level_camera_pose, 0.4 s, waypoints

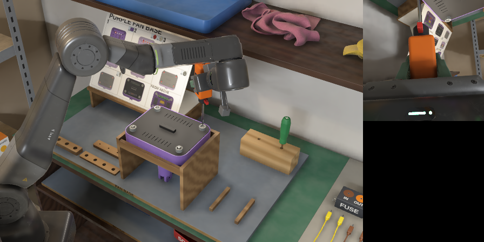R 52 747 1165, -31 56 77, -93 1 -38, 42. Camera 1908, 0 61 79, 100 1 0
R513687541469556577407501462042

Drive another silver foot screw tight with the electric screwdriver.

R513683540469556577407501462032
